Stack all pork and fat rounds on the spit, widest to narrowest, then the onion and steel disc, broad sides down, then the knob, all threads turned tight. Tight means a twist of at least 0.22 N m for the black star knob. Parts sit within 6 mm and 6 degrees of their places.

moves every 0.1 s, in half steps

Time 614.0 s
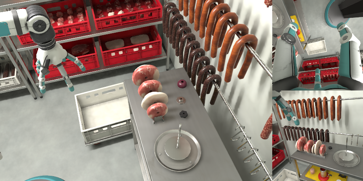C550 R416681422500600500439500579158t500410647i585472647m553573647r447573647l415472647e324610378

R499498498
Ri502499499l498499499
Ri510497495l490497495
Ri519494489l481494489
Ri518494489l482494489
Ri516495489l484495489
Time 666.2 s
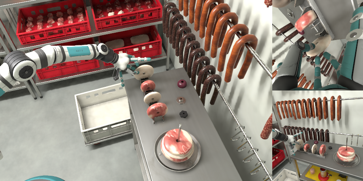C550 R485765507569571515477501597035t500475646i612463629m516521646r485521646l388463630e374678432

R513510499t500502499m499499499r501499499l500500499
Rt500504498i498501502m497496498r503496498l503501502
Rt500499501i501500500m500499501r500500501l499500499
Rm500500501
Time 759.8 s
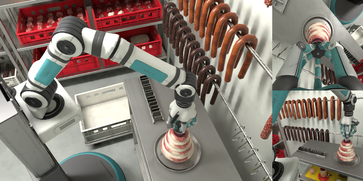C550 R532735395500600500502500600032t500478646i521490646m519516647r487520646l478496646e442627410

Rt501522487i474520480m468482478r512475483l531497481
hold
R495496503501508498500t501522487i474521479m467482478r512474483
R495496503501528498500
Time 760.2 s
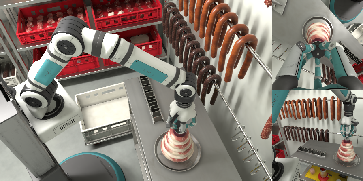C550 R532735395500600500505500600032t500478646i521490646m518517647r486520646l479493646e442627410

R495496503500544500500
R495496503500534500500
R495496503500516500500t501522487i474521479m467482477r514475482l531499481
Rt501522487
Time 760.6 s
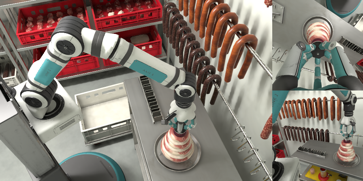C550 R532735395500600500524500597032t500478646i521491646m518517647r486520646l479493646e442627410

Rt501522487m466482477
Rt501517491i477514485m474483483r511480488l523503487
R497496503500500500500t500506497i493506496m491494496r504493496l509500496
R497496503500498500500t500499500i501500500m500500501r500500501l500501500
R497496503500502500500m500501500r500501500l499500500
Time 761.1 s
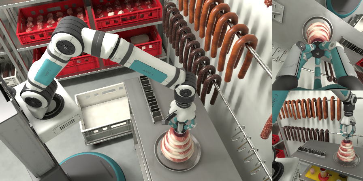C550 R532735395500600500522500597034t500477647i522490646m519517647r485521646l478492647e442627410

R495494503500508500500m500501500
R496480501t500500499i500501499r500500499l500500499
R496460501t500498499i502500499m501503499r499502499l499499499
R494438500t500493499i507499499m502507499r496506499l494498499
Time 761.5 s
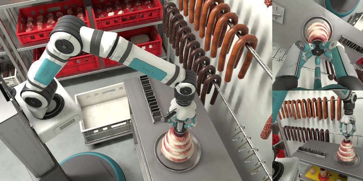C550 R532731395500600500526500597036t500475646i523490646m520519647r484521646l477492646e440626410

R488426499500494500500t500490500i511499500m503509499r494509500l490497500
R467428493500474500500t500488500i512498501m503511500r492510501l488497500
R447438488500458500500t500489500i512498501m504510500r492510501l488497500
R436458485500462500500t500492500m503508500
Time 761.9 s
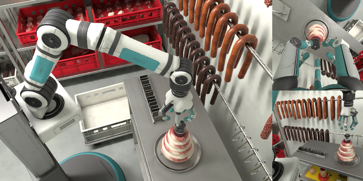C550 R526716394500600500509500600060t500463646i535488646m523529647r477532646l465489646e431620411

R438476485500474500500r498503500
R451490489500486500500m501502500
R467496493r501499500
R483498495
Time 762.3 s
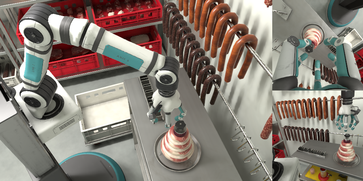C550 R515713391501600500496500600069t500458646i540487647m525534646r475535646l461487646e422616411

hold
R498500499
R498500499
hold
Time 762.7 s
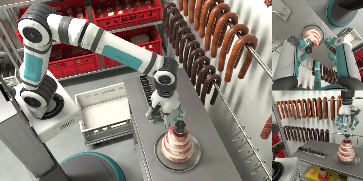C550 R515713391500600500497500600068t500458646i540487647m525534646r475534646l461487646e421615411

hold
hold
hold
hold
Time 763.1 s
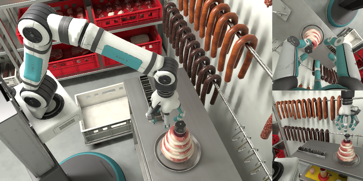C550 R515713391500600500497500600068t500458646i540487647m525534646r475534646l461487646e421615411

hold
hold
hold
hold
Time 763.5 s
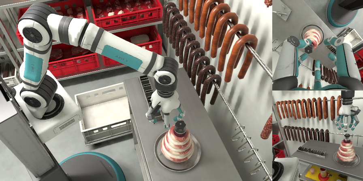C550 R515713391500600500497500600068t500458646i540487647m525534646r475534646l461487646e421615411

done
